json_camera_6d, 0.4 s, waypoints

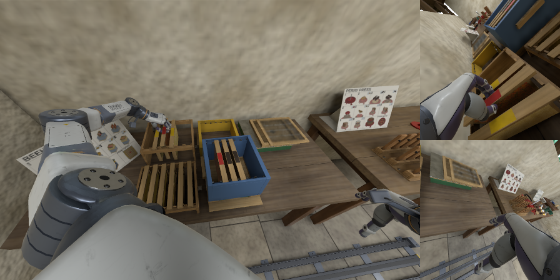R 445 212 406, 0 69 72, 58 -58 56, 96, tips 15 -12 123, 24 106 124, 7 107 125, -10 40 66, -22 39 60. L -278 -57 848, 8 57 82, -99 15 -1, 19, tips 15 -30 124, 23 -64 125, 7 -64 124, -9 -40 60, -21 -40 54. Base. Head 36 46. Camera 743, 0 -70 -72
{"right": {"position": [0.445, 0.212, 0.406], "rotation": [-0.813, -0.420, 0.403, 0.582, -0.585, 0.565], "gripper": 0.096, "thumb": [0.015, -0.012, 0.123], "index": [0.024, 0.106, 0.124], "middle": [0.007, 0.107, 0.125], "ring": [-0.010, 0.040, 0.066], "little": [-0.022, 0.039, 0.060]}, "left": {"position": [-0.278, -0.057, 0.848], "rotation": [0.126, 0.809, -0.574, -0.989, 0.147, -0.009], "gripper": 0.019, "thumb": [0.015, -0.030, 0.124], "index": [0.023, -0.064, 0.125], "middle": [0.007, -0.064, 0.124], "ring": [-0.009, -0.040, 0.060], "little": [-0.021, -0.040, 0.054]}, "base": [0.000, 0.000, 0.000], "head": [0.620, 0.801]}

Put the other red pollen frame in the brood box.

{"right": {"position": [0.445, 0.213, 0.405], "rotation": [-0.813, -0.421, 0.403, 0.582, -0.586, 0.564], "gripper": 0.096, "thumb": [0.015, -0.011, 0.123], "index": [0.024, 0.106, 0.124], "middle": [0.007, 0.107, 0.125], "ring": [-0.010, 0.040, 0.066], "little": [-0.021, 0.039, 0.060]}, "left": {"position": [-0.276, -0.125, 0.776], "rotation": [0.126, 0.810, -0.573, -0.989, 0.147, -0.009], "gripper": 0.004, "thumb": [0.018, -0.053, 0.115], "index": [0.022, -0.053, 0.121], "middle": [0.006, -0.054, 0.120], "ring": [-0.010, -0.041, 0.057], "little": [-0.021, -0.041, 0.052]}, "base": [0.000, 0.000, 0.000], "head": [0.617, 0.801]}
